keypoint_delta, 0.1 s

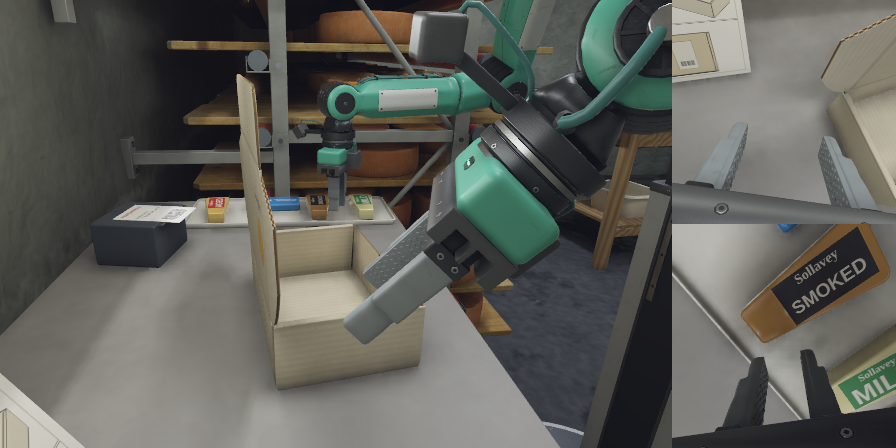R 6 295 896, 0 100 0, 34 0 94, 28. L 30 156 272, -64 75 15, 23 1 97, 60. Base. Camera 337, 0 36 93, 100 -1 0

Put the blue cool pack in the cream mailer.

R457481519503499490496499510 L500500500 B500500500
